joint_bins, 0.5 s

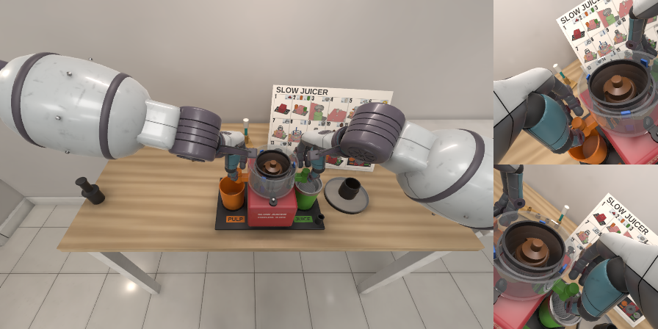R joints 69 57 -51 133 42 -83 54, 600 -177 182, 0 0 -100, 98 18 0, 32, tips 22 32 154, 34 85 155, 9 84 154. L joints 126 41 -116 130 45 -63 96, 598 30 181, -2 -9 -100, -99 17 0, 21, tips 19 -38 153, 34 -82 155, 8 -76 154. Torso joints 466. Base. Head 0 48. Camera 202 0 644, 67 0 -74, 0 -100 0

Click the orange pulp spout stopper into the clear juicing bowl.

128 128 128 128 128 128 128 70 128 128 128 128 128 128 128 128 128 132 125 130 128 135 123 125 49 129 127 128 128 131 128 129 129 128 128 128 128 128 128 128
